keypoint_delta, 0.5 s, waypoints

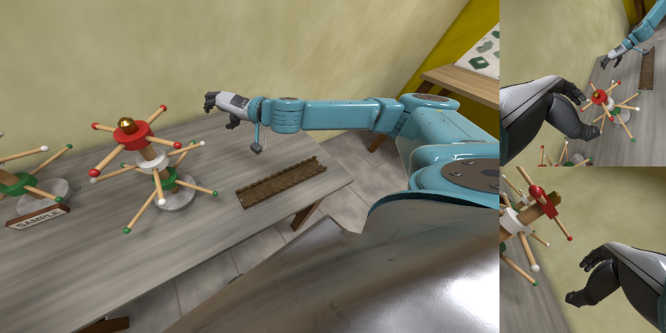R -92 309 419, -46 76 47, -73 -62 29, 60, tips 15 9 125, 21 84 126, 5 84 126. L -320 64 149, 0 100 0, -22 0 -98, 60, tips 15 -9 124, 21 -85 126, 4 -84 125. Base. Head -32 53. Camera 587, 0 80 60, 100 0 0

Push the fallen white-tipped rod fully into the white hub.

R488302484590520423544585406t500500500i500500500m500500500 L500500500499500495501500504t500500500i500500500m499499501 B500500500
